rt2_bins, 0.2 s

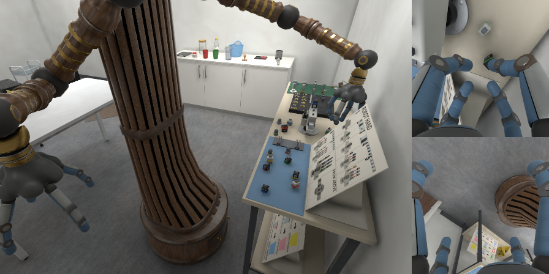R 49 -639 981, 0 0 -100, 0 100 0, 195, tips 0 -110 179, 109 0 179, 0 109 179, -109 0 179. L 764 317 905, -7 -13 -99, 41 90 -15, 45, tips 0 32 179, 32 0 179, 0 -33 179, -32 0 179. Base. Camera 581 -784 1448, -37 74 -56, 90 43 -3

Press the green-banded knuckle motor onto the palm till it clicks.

0 128 128 128 128 128 128 0 128 128 128 128 128 128 128 128 128 128 128 128 142 117 106 124 130 115 196 128 128 128 128 128 128 128 128 128 128 128 128 128 128 128
